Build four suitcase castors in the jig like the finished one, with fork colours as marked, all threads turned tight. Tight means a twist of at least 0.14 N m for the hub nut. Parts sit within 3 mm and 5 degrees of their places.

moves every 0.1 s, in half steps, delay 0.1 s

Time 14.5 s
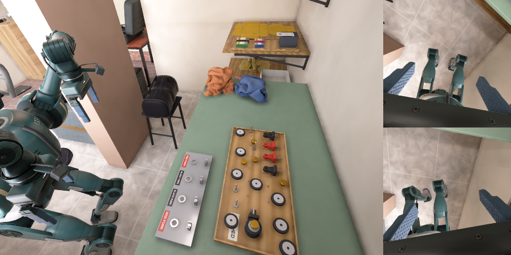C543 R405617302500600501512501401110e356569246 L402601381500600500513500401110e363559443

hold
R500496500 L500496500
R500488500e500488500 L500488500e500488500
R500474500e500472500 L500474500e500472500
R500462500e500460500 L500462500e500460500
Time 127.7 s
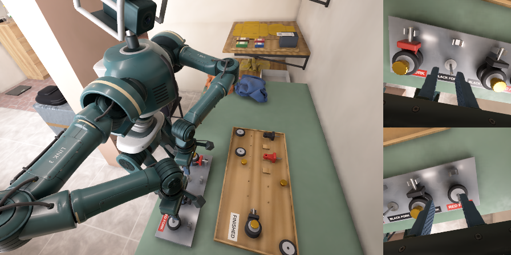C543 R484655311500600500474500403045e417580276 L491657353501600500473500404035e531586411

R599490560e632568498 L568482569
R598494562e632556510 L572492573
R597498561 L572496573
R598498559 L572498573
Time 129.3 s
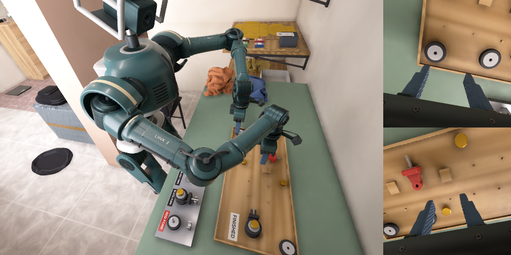C543 R565655362499600498473498404045e503603315 L549660412500600501474501403061e546580480

R583522548 L526530524
R564526537 L511518510
R540526523499500497500
R520516508
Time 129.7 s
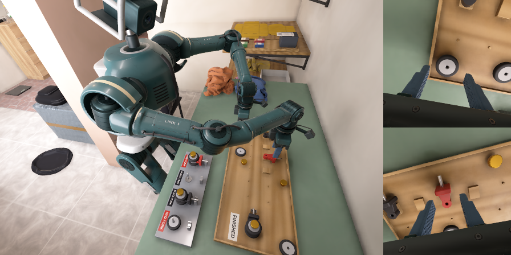C543 R581660372499600499474499404045e512599342 L553665416500600501474501403061e544583485

hold
hold
hold
R500520500
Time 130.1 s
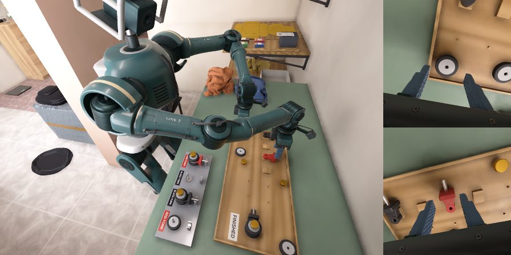C543 R582661372500600499473499404045e512599343 L553665416500600501474501403061e544582485

R498540499501498498500 L500502500
R497550501 L500516500
R498546499 L497532501501498498500
R502532501 L497542501
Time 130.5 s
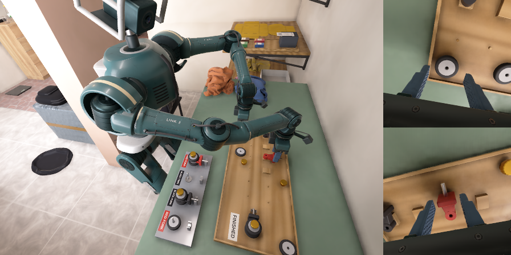C543 R581669372501600499474499403045e512602344 L553667416500600501474501403061e544583484

R501516498500500500475 L497540501
R500504500 L500528500
L500514500
hold
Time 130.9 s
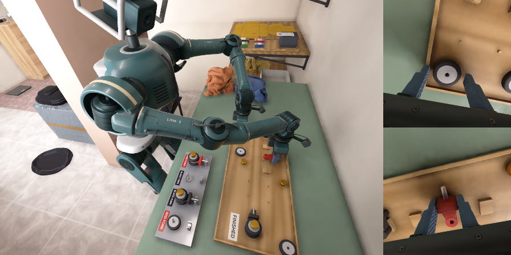C543 R581672372500600499474499403033e511604346 L553674416501600501475502403061e545587483

hold
L500500500498500499474
hold
hold
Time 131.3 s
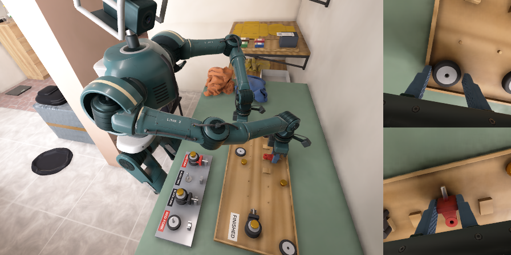C543 R581672372500600499474499403033e511604346 L553674416501600501475501403052e545587483

hold
R500498500
R496486498
R490472493 L500498500
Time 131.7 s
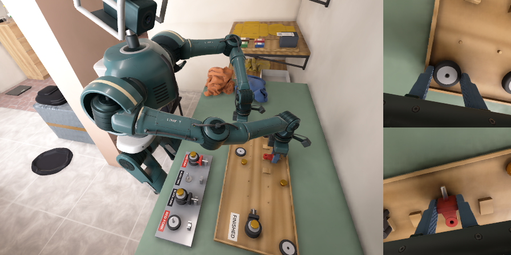C543 R581672372500600499474499403033e511604346 L553674416501600501475501403048e544587483

R473460479 L498488499
R452454466e480508400 L497474496
R433456452 L484454483
R418464444 L468438466
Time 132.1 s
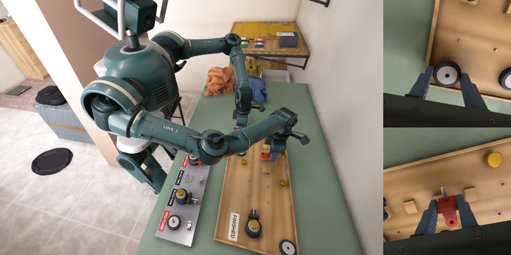C543 R573662365501600499474499403033e507605326 L552669415501600500475501403048e545585483

R410470438 L449434447e514464460
R407478436 L435444435
R407482436 L428456427
R406486438 L425466423
